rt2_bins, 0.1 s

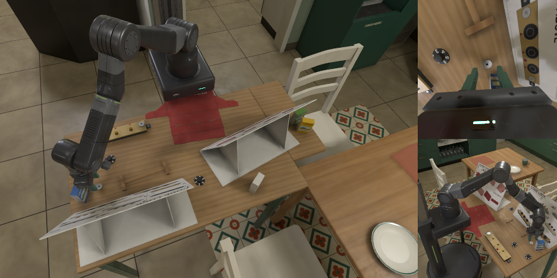R 477 -487 859, 0 0 -100, 97 -24 0, 42. Base. Camera 967 -253 1770, -49 23 -84, 36 93 4

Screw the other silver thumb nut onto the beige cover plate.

0 128 128 128 128 128 128 157 128 128 128
